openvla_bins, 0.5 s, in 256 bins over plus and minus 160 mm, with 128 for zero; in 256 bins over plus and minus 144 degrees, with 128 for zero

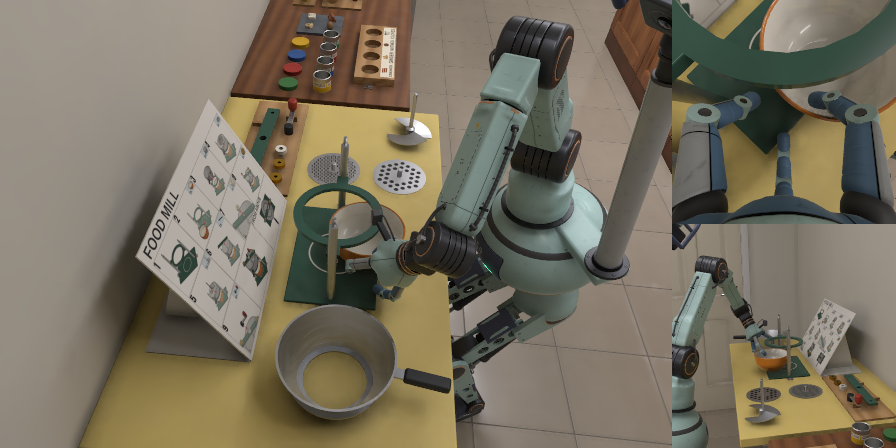R 65 90 1085, -41 20 89, 91 9 40, 62, tips 0 -39 147, 34 20 147, -34 19 147. Base. Camera 882, 4 -70 -71

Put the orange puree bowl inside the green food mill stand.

172 101 116 125 123 117 111 128 128 128 128 128 128 128 128 128 128 128 128
